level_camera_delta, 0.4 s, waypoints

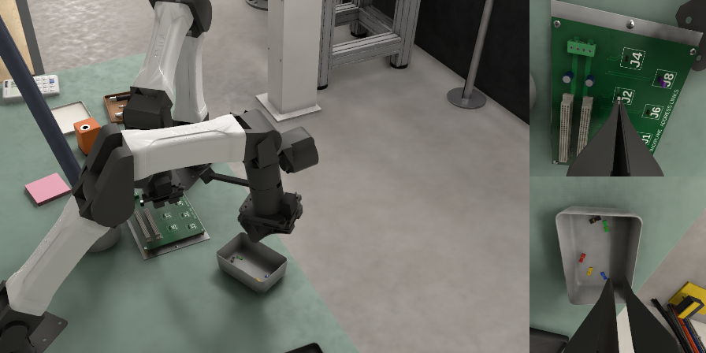R -19 837 855, 14 99 0, 41 -6 91, 12. L -228 876 1009, 1 100 3, 91 -3 42, 1. Camera 916, 0 63 78, 100 0 0

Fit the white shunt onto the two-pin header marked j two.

R500500500500500500500 L500504501497499500499
